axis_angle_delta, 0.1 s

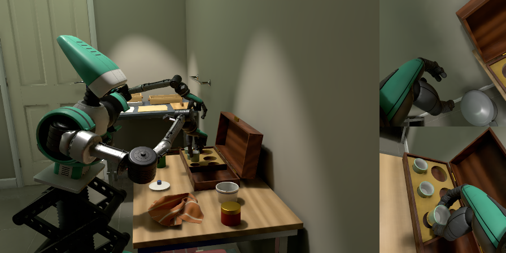R 497 141 82, -1 1 -100, 41 91 1, 37, tips 16 20 124, 24 72 125, 6 73 125, -10 43 56, -22 42 51. L 477 476 172, 1 0 -100, -94 -34 0, 51, tips 15 -14 125, 24 -80 126, 6 -80 126, -10 -41 66, -22 -39 59. Base. Camera 642 -1217 547, -12 96 -24, 99 11 -3

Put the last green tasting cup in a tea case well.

right position: 0.0 -0.1 -0.8; gripper: 2.2; thumb: 0.1 1.3 -0.3; index: -0.1 -0.7 -0.1; middle: 0.0 -0.8 -0.2; ring: 0.0 0.0 0.0; little: 0.0 0.0 0.0
left position: 0.0 0.0 0.0; gripper: 5.1; thumb: 0.0 0.0 0.0; index: 0.0 -0.1 0.0; ring: 0.0 0.0 -0.1; little: 0.1 0.0 -0.1
base: 0.0 0.0 0.0
